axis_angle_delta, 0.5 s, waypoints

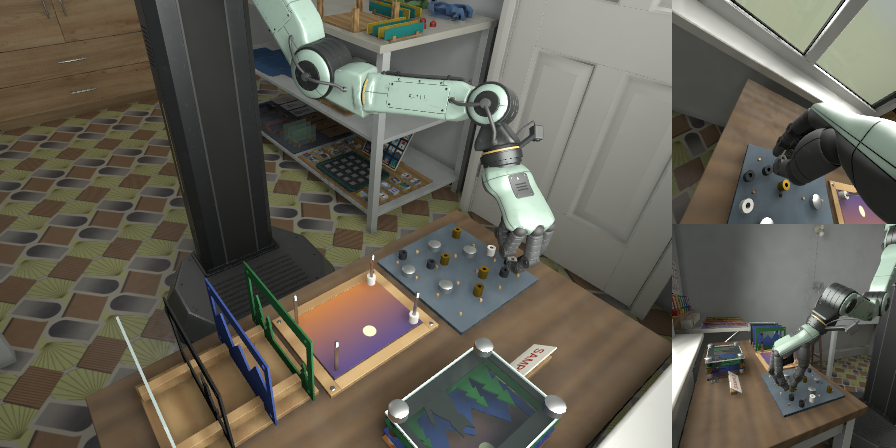R 756 201 783, 0 0 -100, 96 -28 0, 5, tips 20 44 149, 31 66 150, 8 69 150, -14 52 68. Base. Camera 1060 -389 1304, -65 45 -61, 57 82 1

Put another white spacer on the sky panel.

position: -3.6 -10.4 2.3; rotation: 0.00 0.02 1.00 24.7; gripper: 0.0; thumb: 0.1 1.3 -0.4; index: -0.1 -0.6 -0.2; middle: 0.0 -0.7 -0.3; ring: 0.0 0.0 0.0
base: 0.0 0.0 0.0
